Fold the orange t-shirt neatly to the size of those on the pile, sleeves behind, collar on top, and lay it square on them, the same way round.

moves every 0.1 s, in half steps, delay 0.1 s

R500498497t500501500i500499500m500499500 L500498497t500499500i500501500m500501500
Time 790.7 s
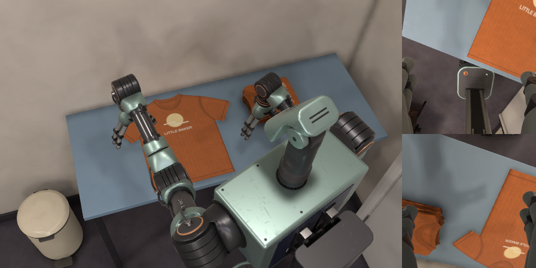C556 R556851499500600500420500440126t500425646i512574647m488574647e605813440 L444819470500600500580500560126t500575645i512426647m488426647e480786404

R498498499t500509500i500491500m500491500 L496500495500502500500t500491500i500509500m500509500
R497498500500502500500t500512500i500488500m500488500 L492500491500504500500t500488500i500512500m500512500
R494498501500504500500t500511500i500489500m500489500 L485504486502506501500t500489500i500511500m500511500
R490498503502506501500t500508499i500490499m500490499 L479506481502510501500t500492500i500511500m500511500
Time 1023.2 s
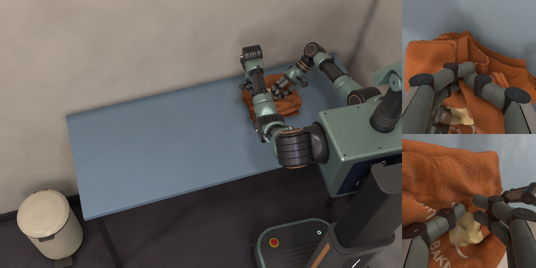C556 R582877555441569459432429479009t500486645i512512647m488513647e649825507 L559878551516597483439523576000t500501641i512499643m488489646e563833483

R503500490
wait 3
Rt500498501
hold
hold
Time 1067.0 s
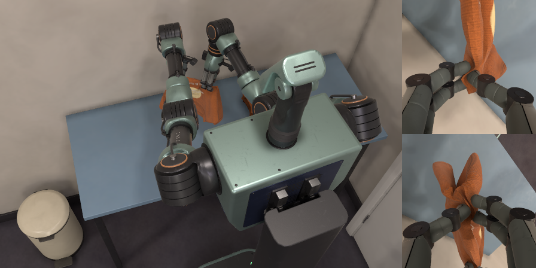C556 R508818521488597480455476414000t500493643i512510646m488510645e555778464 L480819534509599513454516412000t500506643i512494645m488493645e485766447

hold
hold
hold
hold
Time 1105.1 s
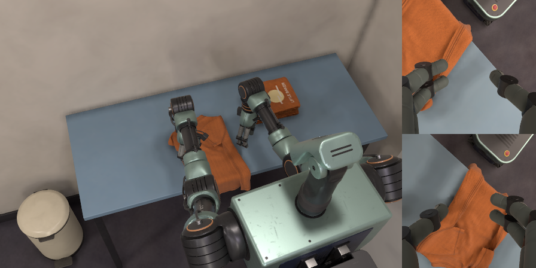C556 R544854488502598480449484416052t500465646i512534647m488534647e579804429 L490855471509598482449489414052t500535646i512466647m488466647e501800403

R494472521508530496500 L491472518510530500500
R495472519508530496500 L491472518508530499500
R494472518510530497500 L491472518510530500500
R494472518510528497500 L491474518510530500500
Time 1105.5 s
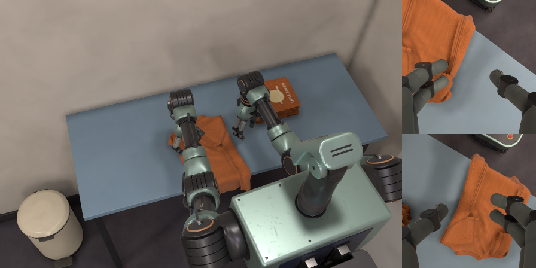C556 R542849493501599486430491429052t500465646i512534647m488534647e577802431 L487849476506599488431495427052t500535646i512466647m488466647e500798405

R495474519510530497500 L491474518509530502500
R495474519510530497500 L491474518509530502500
R495476519508528499500 L492476517509530502500
R494476518510528500500 L491476518509530502500
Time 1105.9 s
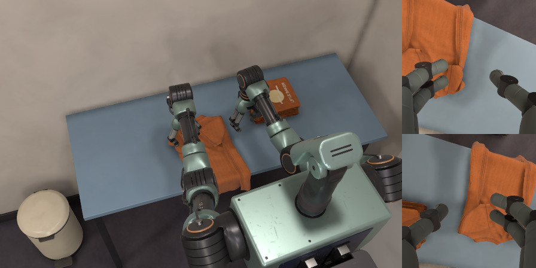C556 R541844498501600492416497445052t500465646i512534647m488534647e576800432 L485844480503600493417499444052t500535646i512466647m488466647e500796406

R495478519510530500500 L491478518510530503500
R495480516508528499500 L491480515509528502500
R497486510506518499500 L495486506506518502500
hold
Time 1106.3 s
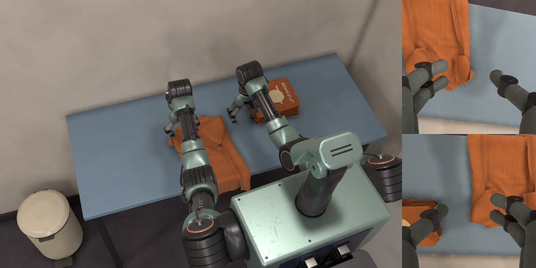C556 R539839503500600499407500464052t500465646i512534647m488534647e575798434 L483840485501600499407500463052t500535646i512466647m488466647e499794408

L502498497
hold
B501500500
B508499500
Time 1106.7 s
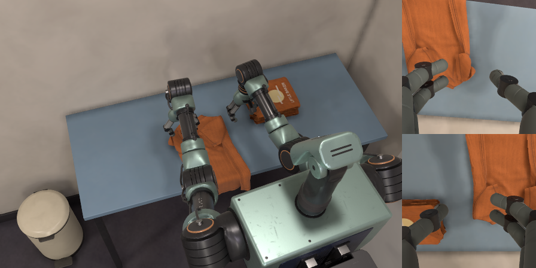C556 R539839503500600500406500467052t500465646i512534647m488534647e575798434 L483839485500600500406500466052t500535646i512466647m488466647e499794408

B520497500
B533496499
B541495499
B542495499
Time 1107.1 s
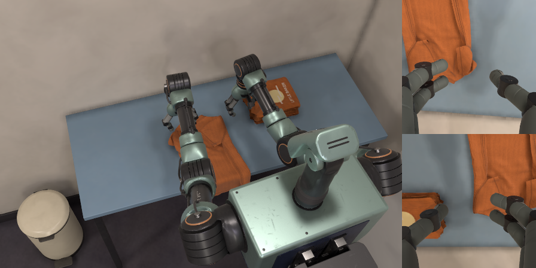C556 R537838511500600501406500467052t500465646i512534647m488534647e573798441 L481838493500600501406500466052t500535646i512466647m488466647e497794415

B535496500
B524497500
hold
hold
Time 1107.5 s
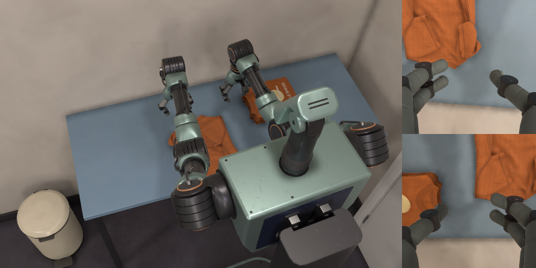C556 R534840528500600499406500467052t500465646i512534647m488534647e570798455 L477840509500600499406500466052t500535646i512466647m488466647e494794430

hold
hold
hold
hold
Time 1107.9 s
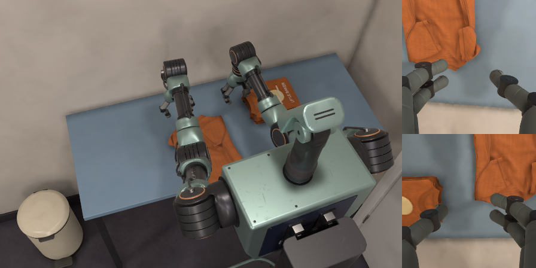C556 R534838523500600500406500467052t500465646i512534647m488534647e570798455 L478838505500600501406500466052t500535646i512466647m488466647e494794429

hold
hold
R503494490
hold
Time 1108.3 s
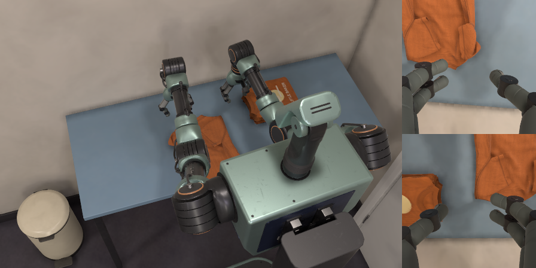C556 R534839526500600500406500467052t500465646i512534647m488534647e570798456 L477839507500600500406500466052t500535646i512466647m488466647e494794430

hold
R500504500 L500504500
R502516501e501512506 L500516500e496510505
R501530498e501530506 L500530497e498528503
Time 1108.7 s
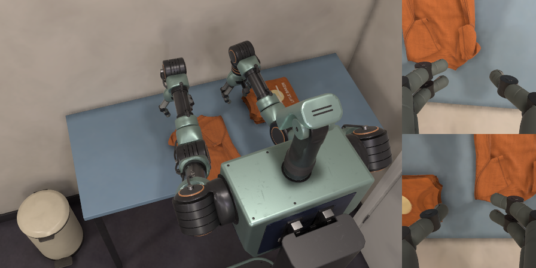C556 R534839525500600500406500467052t500465646i512534647m488534647e570798455 L478840507500600500406500466052t500535646i512466647m488466647e494794429

R501540496e499540504 L501542496e498540503
R500548497e500540503 L500548497e496540502
R500550497e502540504 L500550497e496540502
R501544498e502538504 L500542497e498538503
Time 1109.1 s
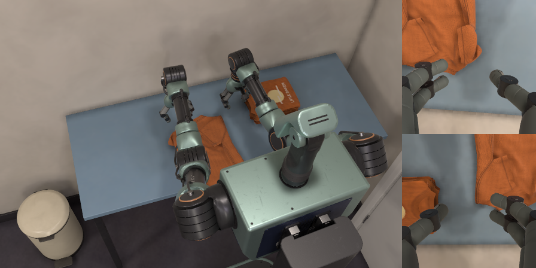C556 R534850525500600500406500467052t500465646i512534647m488534647e570806455 L478850507500600500406500466052t500535646i512466647m488466647e494802429

R501538498e501538506 L501538498e498536503
R502538497e499538504 L502538497e498538503
R501536496e499538504 L502538497e498538503
R500538497e499538504 L501536498e498536503
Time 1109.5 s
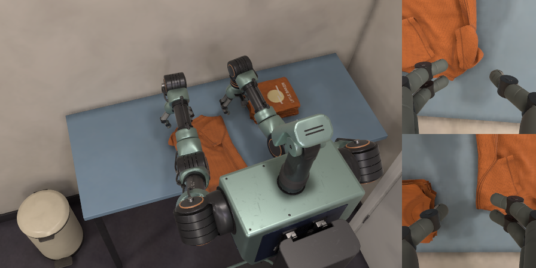C556 R534859525500600500406500467052t500465646i512534647m488534647e570815455 L478859507500600500406500466052t500535646i512466647m488466647e494811429

R500540497e499538504 L500540497e496538505
R501540498e501540506 L500540497e498538503
R501536498e501538506 L500536497e498538503
R501526498e498534506 L501524498e498534506
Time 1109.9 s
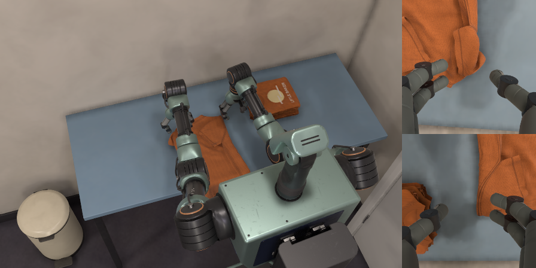C556 R534867525500600500406500467052t500465646i512534647m488534647e570824455 L478867507500600500406500466052t500535646i512466647m488466647e494820429

L502512497
hold
hold
hold
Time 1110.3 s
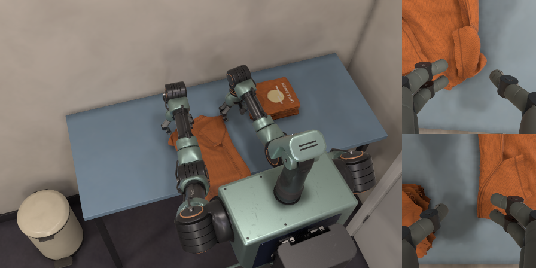C556 R534870525500600500406500467052t500465646i512534647m488534647e570829456 L478870507500600500406500466052t500535646i512466647m488466647e494825430

L500500497
hold
R501500498 B504505500
B510514500
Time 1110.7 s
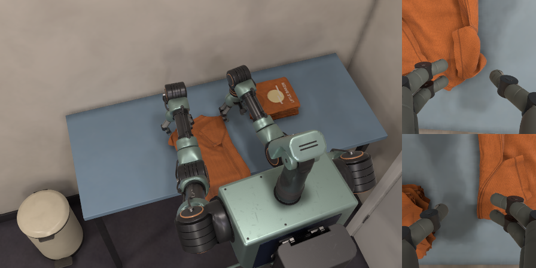C556 R534870525500600500406500467052t500465646i512534647m488534647e570829456 L478870507500600500406500466052t500535646i512466647m488466647e494825430

B513520500
B511517500
hold
hold
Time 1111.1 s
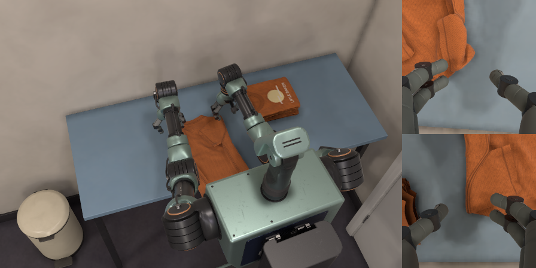C556 R525870527501600500406501467052t500465646i512534647m488534647e562829458 L468871509501600500406500466052t500535646i512466647m488466647e486825431

hold
hold
hold
hold
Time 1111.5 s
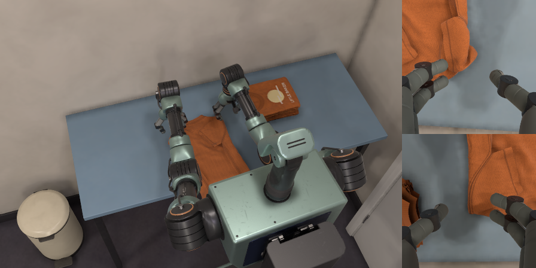C556 R528870527500600500406500467052t500465646i512534647m488534647e562829457 L471869508500600500406500466052t500535646i512466647m488466647e487825431

hold
hold
hold
hold
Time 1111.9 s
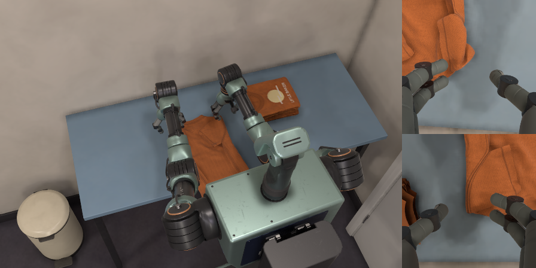C556 R526870527500600500406500467052t500465646i512534647m488534647e562829458 L470870509500600500406500466052t500535646i512466647m488466647e486825431

R497504498500498500500 L503502500
R490510497500496500500t500502500i500499500m500499500 L504508501501498498500t500499500i500501500
R482520494500492500500t500501500 L508516503501496498500t500495499i500503499m500503499
R479528491499490502500 L512520504501496498500t500496500i500504500m500503500
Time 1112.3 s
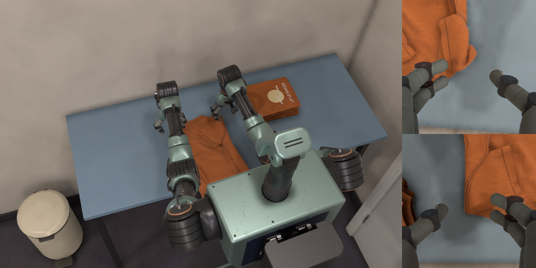C556 R525872527500600500406500465051t500466646i512534647m488534647e562829457 L471871509501600500406501465051t500535646i512466647m488466647e486825431

R476530492500488503500t500501500i500498500m500499500 L514522505501496498500t500495499i500504499m500504499
R473530492500486503500i500499500 L515524507501494498500t500489498i500509499m500509499
R473532489499486502500t500505499i500497499m500497499 L514524505500494497500t500498500i500501500m500501500
R475532490499488502500t500502500i500498500m500497500 L512524507502496497500t500493499i500506500m500506500
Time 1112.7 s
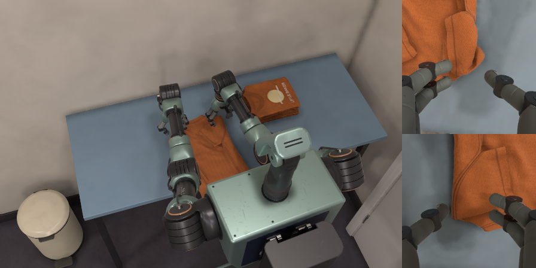C556 R520879525499600499410499456049t500467646i512533647m488533647e560828456 L473877511502600501408502462036t500526644i512473646m488472646e487825432

R473534492500488503500t500505499i500496500m500496500 L512524507502496497500t500502501i500500501m500501501
R473532492502488501500t500501500i500498500m500498500 L515524507502494497500t500496500i500503500m500503500
R475530490502488501500t500504500i500498500m500498500 L515524507t500501501i500501500
R476528492500488503500t500500501i500499500m500499500 L514522505501496498500t500497500i500503500m500503500
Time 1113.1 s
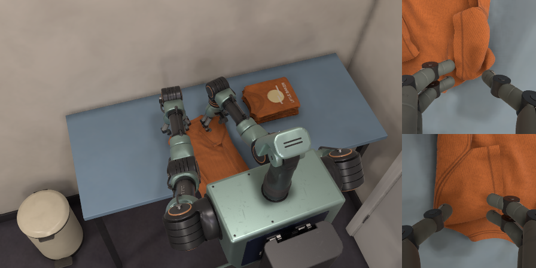C556 R514886524498600499414498448042t500471645i512530646m488530646e558827457 L476883513504600502409505459032t500524645i512475646m488475646e487823433

R482522494499490502500t500499500 L510516503501496498500t500501501i500501501m500501501
R488514496500494500500 L507510501t500497500i500502500m500502500
R495504496 Lt500502500i500499500m500500501
Li500499500m500500499
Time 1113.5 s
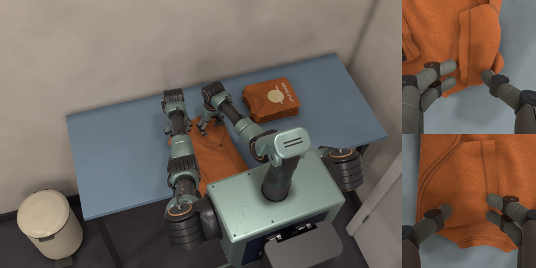C556 R510891523498600498418497443042t500470645i512529646m488529646e556824458 L478886514505600502410505457029t500523645i512477647m488476647e487822434

Lt500502500i500499500m500499500
hold
L501498498
R501500498 L501502498
R501502498 L500504497
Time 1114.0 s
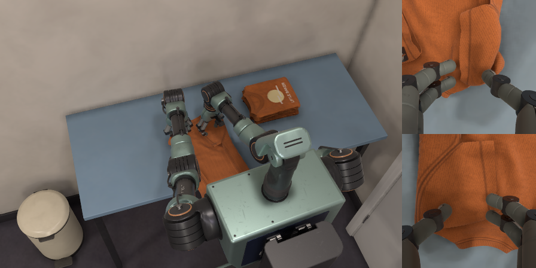C556 R510891523498600498418497443042t500470645i512529646m488529646e556824458 L478886514505600503410505457032t500525645i512476647m488476646e487822434

R501504498499500502500 L501510496500500497500
R500508497 L501516496
R500508497 L501516496
R501508496 L502516497
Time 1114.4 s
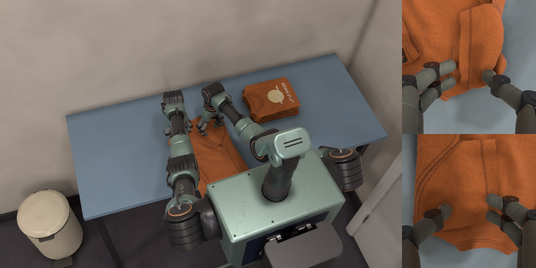C556 R510892523497600498418496443042t500470645i512529646m488529646e557823459 L478889514506600502410506457032t500525645i512476647m488476647e486821434

R501508498 L502516497501500498500
R501508498 L501516496
R501504498 L501512496
R501504496 L502508497
